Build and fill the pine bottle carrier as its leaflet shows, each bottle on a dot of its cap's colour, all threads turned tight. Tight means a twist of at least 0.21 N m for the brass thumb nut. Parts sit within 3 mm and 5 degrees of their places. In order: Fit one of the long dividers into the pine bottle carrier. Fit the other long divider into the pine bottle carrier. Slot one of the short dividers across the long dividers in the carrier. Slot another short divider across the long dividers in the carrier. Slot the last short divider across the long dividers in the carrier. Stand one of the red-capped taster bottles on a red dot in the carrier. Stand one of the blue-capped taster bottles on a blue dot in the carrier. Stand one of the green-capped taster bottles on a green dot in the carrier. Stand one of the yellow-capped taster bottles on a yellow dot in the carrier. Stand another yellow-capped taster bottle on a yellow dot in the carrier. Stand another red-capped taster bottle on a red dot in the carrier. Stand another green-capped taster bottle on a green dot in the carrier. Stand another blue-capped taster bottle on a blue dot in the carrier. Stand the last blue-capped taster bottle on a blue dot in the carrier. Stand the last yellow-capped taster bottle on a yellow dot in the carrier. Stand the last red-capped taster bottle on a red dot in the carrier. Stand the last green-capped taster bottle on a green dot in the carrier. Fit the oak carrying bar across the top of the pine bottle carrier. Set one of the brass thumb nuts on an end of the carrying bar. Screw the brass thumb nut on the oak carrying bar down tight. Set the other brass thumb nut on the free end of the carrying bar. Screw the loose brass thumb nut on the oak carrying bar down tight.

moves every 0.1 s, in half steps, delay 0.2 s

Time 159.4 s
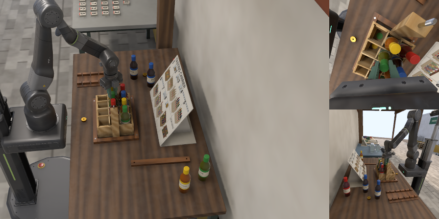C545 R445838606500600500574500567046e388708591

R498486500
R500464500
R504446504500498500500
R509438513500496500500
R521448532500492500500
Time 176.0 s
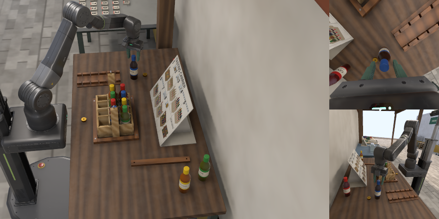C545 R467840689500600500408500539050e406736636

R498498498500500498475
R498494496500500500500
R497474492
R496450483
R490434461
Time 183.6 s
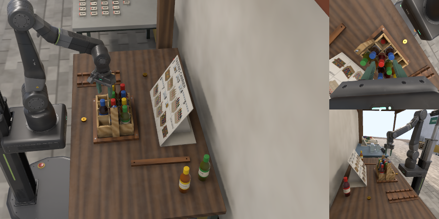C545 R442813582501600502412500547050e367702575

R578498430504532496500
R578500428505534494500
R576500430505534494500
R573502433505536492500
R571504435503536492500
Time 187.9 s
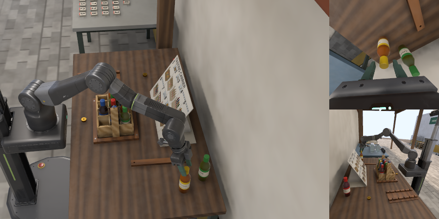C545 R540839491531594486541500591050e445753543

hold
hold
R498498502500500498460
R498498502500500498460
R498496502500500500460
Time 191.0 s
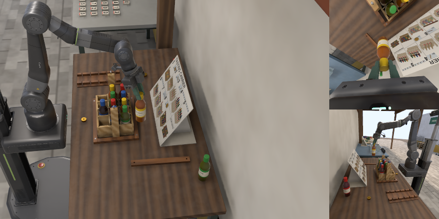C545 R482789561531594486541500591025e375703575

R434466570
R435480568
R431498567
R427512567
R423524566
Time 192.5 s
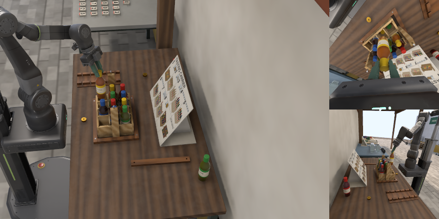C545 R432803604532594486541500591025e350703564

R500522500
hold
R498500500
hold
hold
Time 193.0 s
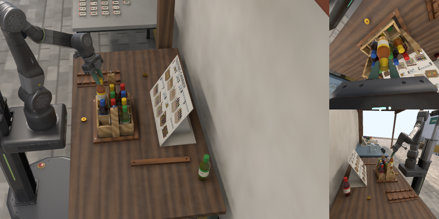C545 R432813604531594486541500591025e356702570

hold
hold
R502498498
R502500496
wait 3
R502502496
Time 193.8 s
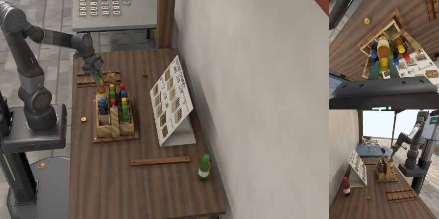C545 R432814604531594486541500591025e356702570

R503508494
R500516496
R498522498
R500532500
R500542500
R498554500
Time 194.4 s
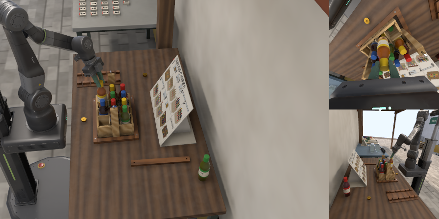C545 R432818603531594486541500591025e359702574

R500560498
R500556498500500500500
R498546500
R498530500
R498516498
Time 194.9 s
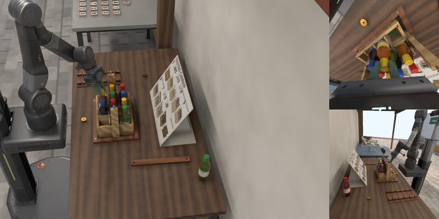C545 R433834603532594486541500591025e371704586

hold
hold
hold
R500500500500500500525
hold
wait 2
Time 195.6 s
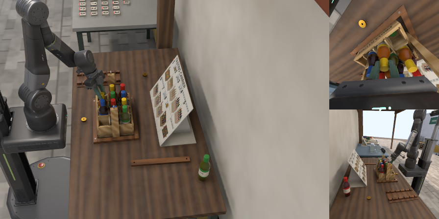C545 R432837603532594486541500591025e373704588

hold
hold
R500496498
R500476498
R502454500
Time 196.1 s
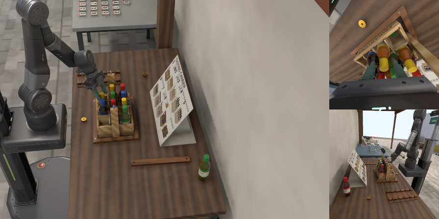C545 R433837603532594486541500591050e373704588

R509438509
R522428520500498500500
R539424534500496498500
R550428543498494498500
R555444550498492498500
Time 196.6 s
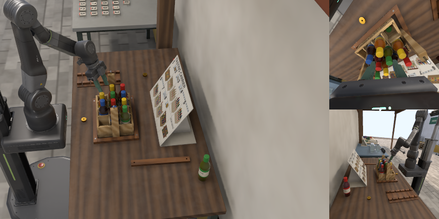C545 R437820608532594487539499592050e363702578

R557462554498492498500
R564480563498490498500
R571494574500486498500
R574500578500484496500
R574500578499482494500
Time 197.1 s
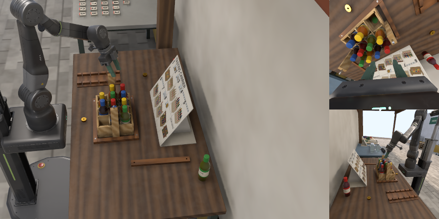C545 R455811625535593489530500595050e372704588

R574500578499482494500
R574500578501482494500
R576498578501482494500
R576498578501482494500
R576498576500480496500
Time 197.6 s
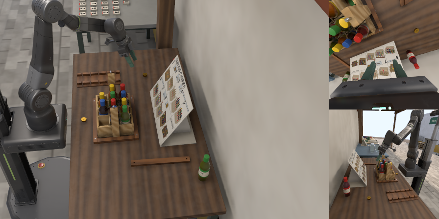C545 R476811647540591494514500599050e388711604

R579498573500480496500
R581498569501482494500
R583498567501482494500
R586496563503484494500
R588496558503486494500
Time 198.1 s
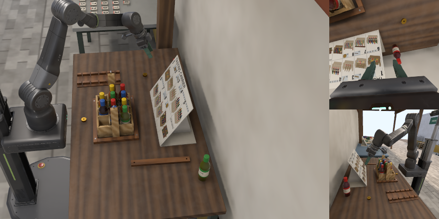C545 R498811668544590501496501600050e403723618

R585500551500486496500
R580506545500488496500
R571528534502490496500
R562548525502494496500
R548554517500496498500
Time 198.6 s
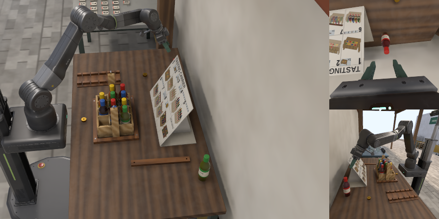C545 R521814682546588507484500599050e419740629

R533548512500496498500
R518534504
R506520499
R500506498
hold
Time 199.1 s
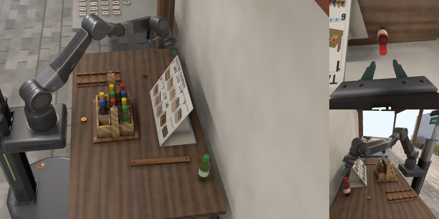C545 R530826685547588508482500598050e426751633

hold
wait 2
R496498496
R494496495
hold
hold
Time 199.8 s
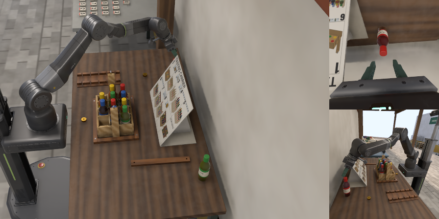C545 R529826685547588508482500598050e426751633

hold
R498518498
R498540496
R498552496
R498550496
R498538498
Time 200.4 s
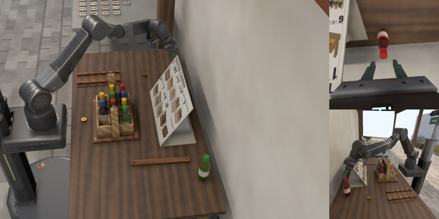C545 R529832685547588508482500598050e427753634

R498522498
R498508498
R498500498
hold
hold
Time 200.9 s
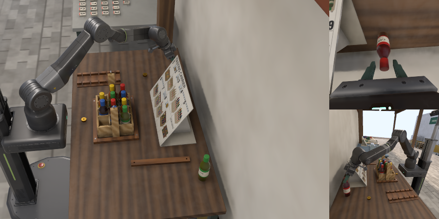C545 R529840685547588508482500598050e428755635

R498498498502500500460
R498498498502500500460
R498496496500500500460
hold
R498498498500500498471
hold
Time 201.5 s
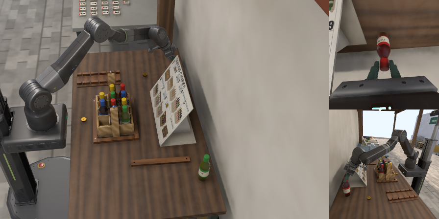C545 R529840684547588509482500598025e428755635

R496486498
R490464499
R472440497500498500500
R444430494500496500500
R421432490502492500500
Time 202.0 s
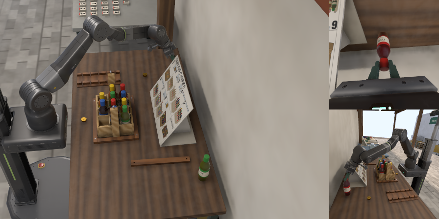C545 R528835685547588509482500598025e427753634

R407440484500490500500
R404448478500490500500
R406450472500488500500
R409450462500486500500
R412450453500486500500
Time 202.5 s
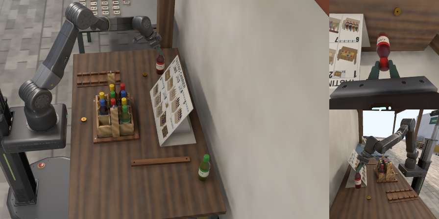C545 R503818680546588514472500596025e407728623

R415450445500484500500
R420448439500484500500
R429448430500484500500
R435450425500484500500
R442450420500482502500
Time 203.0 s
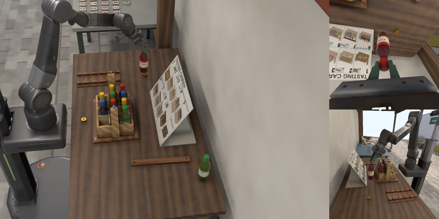C545 R480805665544587520458500591025e388711605

R448450416500482502500
R455450413500484500500
R459452413500484498500
R461464409498482500500
R464480406498482500500
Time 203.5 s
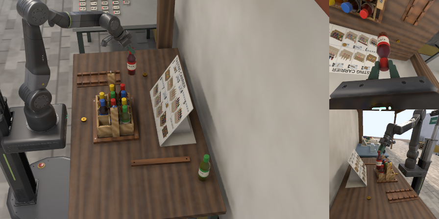C545 R466792642540588528444500583025e370703583

R464492402500482500500
R464496398500482500500
R465498396500482500500
R462498398500482500500
R460498397498484500500
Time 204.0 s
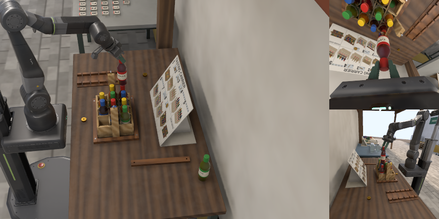C545 R456790615534588534430500571025e354702571

R460496399498484500500
R456498401500486500500
R452500402500488500500
R453510413498490500500
R457524429498492500500
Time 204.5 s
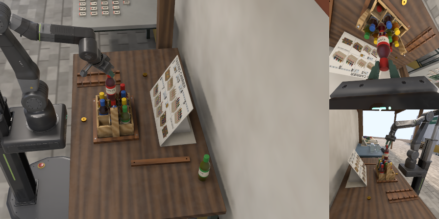C545 R445790590529587538421500561025e343703570

R469544452500494502500
R484566476
R497576492
R500570498
R498552500
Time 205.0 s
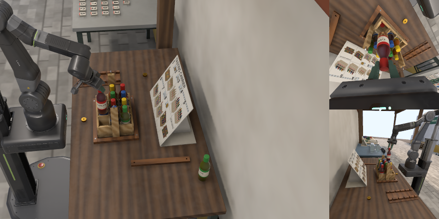C545 R437803576527588540418500557025e342703574

R498532500
R498514498
hold
R500498500
hold
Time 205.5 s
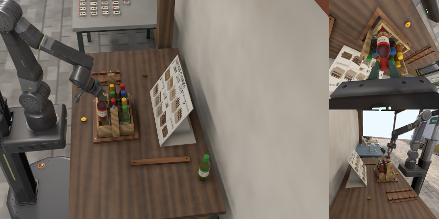C545 R437813576527588540418500557025e352702573

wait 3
R502500502
hold
R500498502
hold
hold
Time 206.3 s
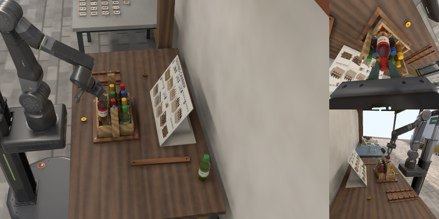C545 R437814577527588539418499557025e352702573

R498504502500500498500
R498512504
R498516504
R500520502
R498532500
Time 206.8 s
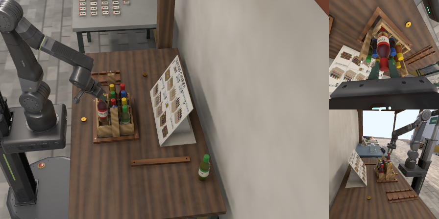C545 R437816577528588539418500557025e353702573

R498544500
R500554500
R500560500
R498556500
R498546500
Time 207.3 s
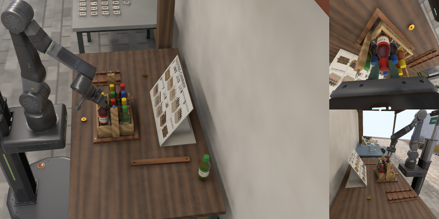C545 R437828577528588540418500557025e364702572

R498530500
R498516500
hold
hold
hold
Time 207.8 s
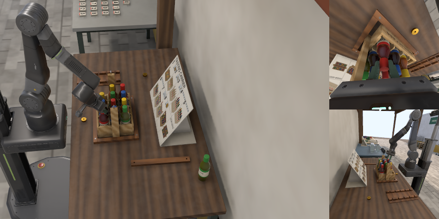C545 R437837577528588540418500557025e378704571

R500502500500500500525
hold
hold
hold
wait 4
R498494500
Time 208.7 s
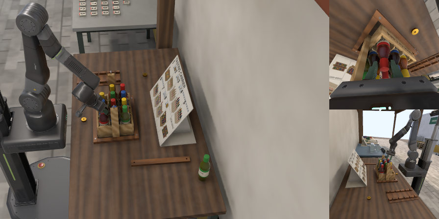C545 R437838577527588540418500557048e378704570

R498476500
R500452500
R500426502
R500412502
R511416495500502500500
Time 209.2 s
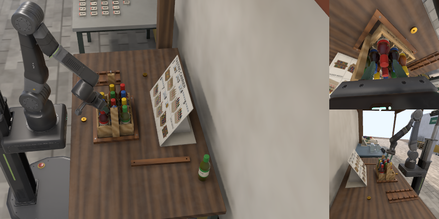C545 R437832577528588540418500557050e371703571

R526430487500504500500
R551452475500510500500
R574472464502516498500
R589488455502522498500
R596498450502526498500
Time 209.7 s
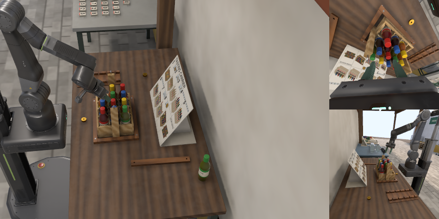C545 R443812574529588538420501560050e356702573

R596502450502528498500
R596502450502532496500
R596504450502534496500
R594506450500536496500
R594506452500536496500
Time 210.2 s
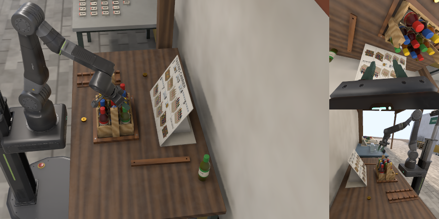C545 R471811559541586531440500580050e380704568

R589506453501536494500
R588508451501536494500
R587506453501536494500
R585506453500538496500
R585506455500538496500
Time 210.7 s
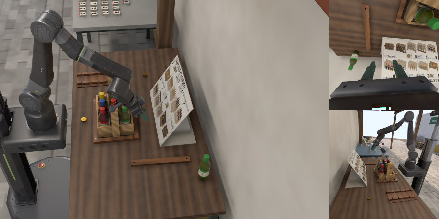C545 R497813545551584516470500595050e398710565

R585506453499536494500
R585506453499536494500
R588504451499536494500
R590506449498536496500
R592506449498534496500
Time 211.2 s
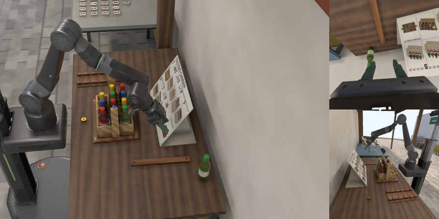C545 R521815532556583497505500600050e416719562

R592506449499534494500
R590506449499532494500
R590506449498528496500
R585506453498524496500
R577510458498520496500
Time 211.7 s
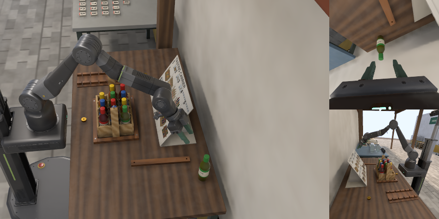C545 R547818517555581479536500593050e437737559

R557522470498514498500
R536534482498508498500
R517528492
R504516498
R498506502
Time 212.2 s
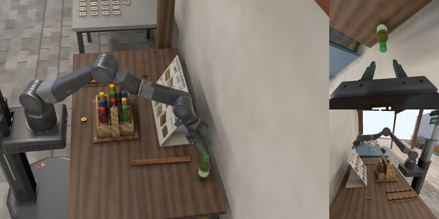C545 R563824508553580471548500588050e449754556

hold
R498498502
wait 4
R496496504
hold
hold
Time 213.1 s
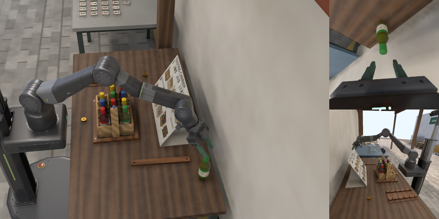C545 R564826507553580471548500588050e449754556

hold
R498518502
R498538500
R498552500
R498550502
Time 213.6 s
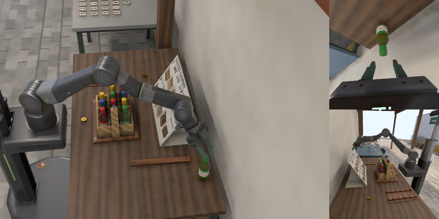C545 R563829508553580471548500588050e449754556

R498536502
R498522502
R496508502
hold
R498496502
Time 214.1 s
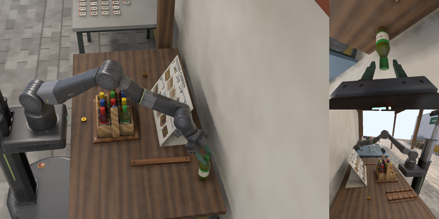C545 R563840508553580471548500588050e452759555

hold
R498498502500500500460
R498498502500500500460
R498498502500500500460
hold
R498498502500500500464
hold
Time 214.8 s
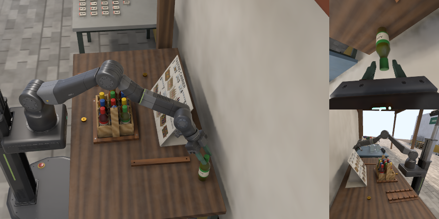C545 R564840508553580471548500588026e452759555

R496494502
R491474505
R483450508
R460438520
R434440533
